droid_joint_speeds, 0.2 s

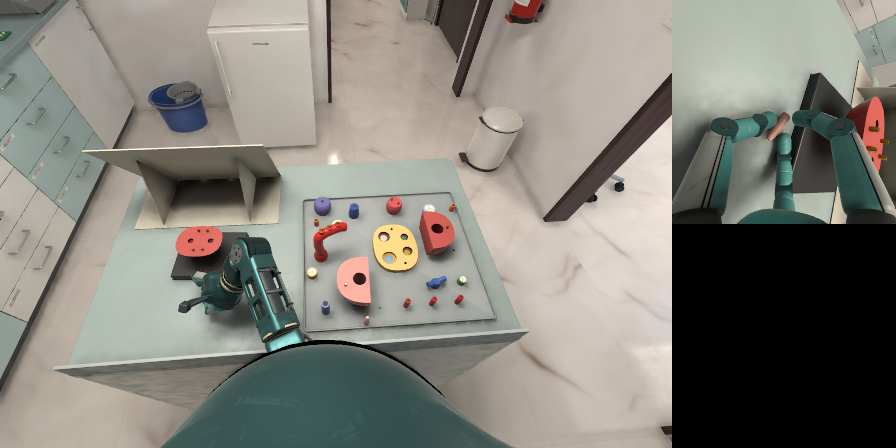R joints -21 16 83 40 -102 16, 466 288 881, 37 61 -70, 92 -15 35, 23, tips 0 -19 152, 18 10 153, -18 10 152. Torso joints 748. Base. Head -5 54. Camera 101 -6 1633, 58 -5 -81, -9 -100 0

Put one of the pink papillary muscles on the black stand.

[0.00, 0.00, 0.00, 0.00, 0.00, 0.00, 0.90, 0.000, 0.025, 0.002, -0.018, -0.009, 0.000, 0.015, -0.009, 0.000, 0.000, 0.000, 0.000, 0.00, 0.00, 0.00]
